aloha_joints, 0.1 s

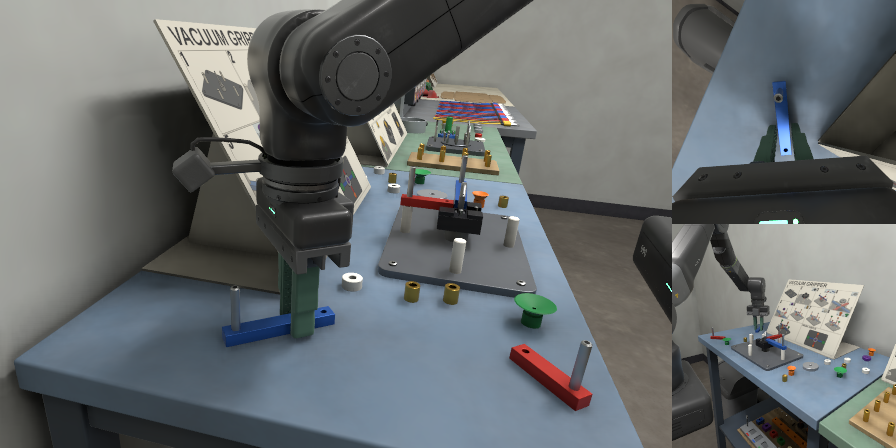R joints -40 58 66 0 56 -2, 569 346 14, 0 0 -100, 68 -73 0, 21. Torso joints 469. Camera 426 703 257, 27 -89 -36, -95 -31 5
[-0.704, 1.010, 1.149, -0.005, 0.979, -0.042, 0.19, 0.469]

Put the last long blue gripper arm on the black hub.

[-0.704, 1.010, 1.149, -0.006, 0.980, -0.041, 0.07, 0.469]
